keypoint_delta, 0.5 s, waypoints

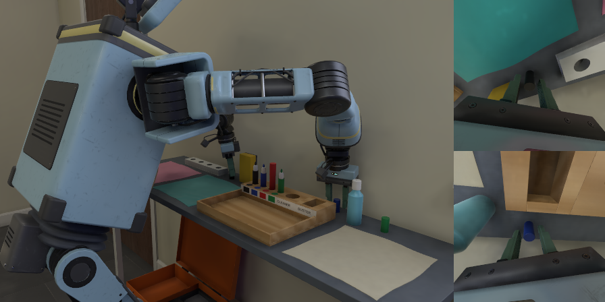R 333 423 1114, 10 98 15, -85 0 53, 35. L 19 422 1451, 18 98 1, 1 -1 100, 35. Base. Camera 452, 0 23 97, 100 0 0

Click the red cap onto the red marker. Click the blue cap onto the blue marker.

R500503500481499511519499488 L500503499499500479500500523
